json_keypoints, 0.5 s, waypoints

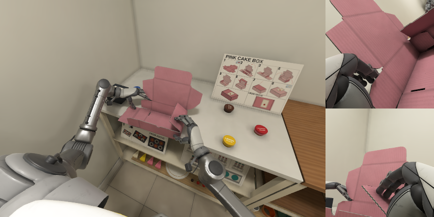R 503 134 944, 36 83 -43, 65 11 75, 69, tips 12 8 134, 25 93 135, 6 95 135, -11 91 131. L 623 403 907, 28 -42 -86, -55 67 -50, 104, tips 9 10 132, 24 -113 135, 6 -113 136, -11 -113 131. Base. Head 25 43. Camera 125 34 1433, 66 30 -68, 42 -91 0
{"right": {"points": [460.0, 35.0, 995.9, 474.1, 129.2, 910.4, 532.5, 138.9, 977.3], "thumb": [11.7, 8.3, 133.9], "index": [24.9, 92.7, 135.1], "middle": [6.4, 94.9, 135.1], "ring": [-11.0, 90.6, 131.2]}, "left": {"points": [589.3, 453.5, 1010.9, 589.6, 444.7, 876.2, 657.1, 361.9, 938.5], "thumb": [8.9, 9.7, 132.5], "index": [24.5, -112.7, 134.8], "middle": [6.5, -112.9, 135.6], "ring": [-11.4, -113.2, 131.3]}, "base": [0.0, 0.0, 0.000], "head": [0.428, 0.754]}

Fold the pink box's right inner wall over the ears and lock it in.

{"right": {"points": [472.9, 38.8, 998.7, 482.4, 132.4, 917.3, 523.7, 147.6, 966.3], "thumb": [12.1, 18.6, 134.0], "index": [24.9, 86.3, 135.1], "middle": [6.3, 88.6, 135.2], "ring": [-11.1, 89.1, 131.2]}, "left": {"points": [589.7, 454.1, 998.1, 593.2, 439.8, 863.9, 658.6, 359.4, 931.1], "thumb": [9.5, 6.8, 133.4], "index": [25.5, -114.7, 134.5], "middle": [6.6, -113.1, 135.5]}, "head": [0.426, 0.755]}
